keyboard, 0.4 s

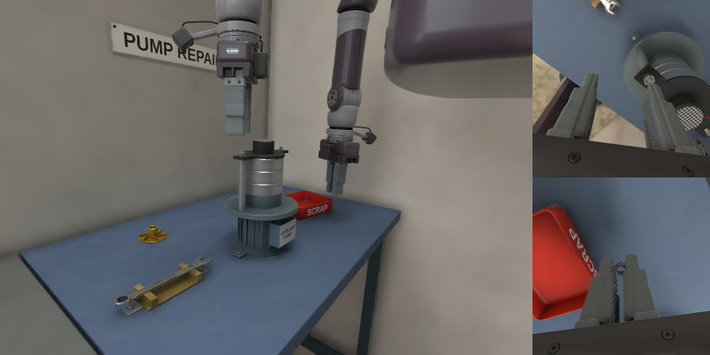R 182 182 682, -1 100 0, 46 0 -89, 11. L -45 23 465, 1 100 -1, 10 1 100, 46. Base. Camera 276, 1 23 97, 100 -3 0

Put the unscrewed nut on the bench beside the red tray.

R> d8 f65 w6 e21 x11 L> d7 f5 w29 e27
